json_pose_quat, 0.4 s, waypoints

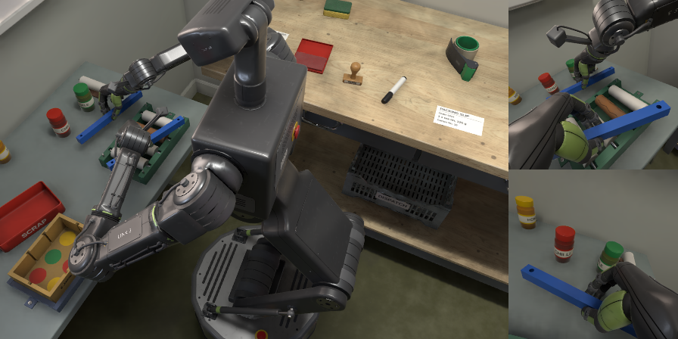R 560 -163 58, 12 33 -94, 96 -26 4, 12, tips 17 32 124, 24 60 126, 6 59 125, -11 43 56, -22 42 51. L 371 -67 108, -11 -35 -93, -90 43 -5, 12, tips 14 -33 124, 24 -60 125, 7 -60 125, -10 -43 56, -22 -42 51. Base. Camera -201 628 1147, 19 -55 -81, -95 -32 0
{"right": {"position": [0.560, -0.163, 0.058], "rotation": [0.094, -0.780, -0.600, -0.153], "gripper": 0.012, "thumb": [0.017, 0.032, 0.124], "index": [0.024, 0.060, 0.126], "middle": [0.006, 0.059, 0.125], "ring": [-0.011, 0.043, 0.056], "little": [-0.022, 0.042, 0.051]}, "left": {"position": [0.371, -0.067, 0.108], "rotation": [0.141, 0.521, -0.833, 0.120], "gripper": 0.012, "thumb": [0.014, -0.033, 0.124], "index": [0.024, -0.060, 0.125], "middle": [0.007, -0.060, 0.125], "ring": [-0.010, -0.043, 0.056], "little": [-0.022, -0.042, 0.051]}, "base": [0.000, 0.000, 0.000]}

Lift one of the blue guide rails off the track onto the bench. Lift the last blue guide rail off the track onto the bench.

{"right": {"position": [0.582, -0.173, 0.019], "rotation": [0.089, -0.794, -0.581, -0.154], "gripper": 0.000, "thumb": [0.019, 0.054, 0.116], "index": [0.022, 0.049, 0.121], "middle": [0.005, 0.048, 0.120], "ring": [-0.011, 0.044, 0.055], "little": [-0.021, 0.041, 0.051]}, "left": {"position": [0.392, -0.025, 0.104], "rotation": [0.157, 0.395, -0.899, 0.100], "gripper": 0.000, "thumb": [0.017, -0.054, 0.116], "index": [0.022, -0.050, 0.122], "middle": [0.005, -0.050, 0.120], "ring": [-0.011, -0.044, 0.055]}}
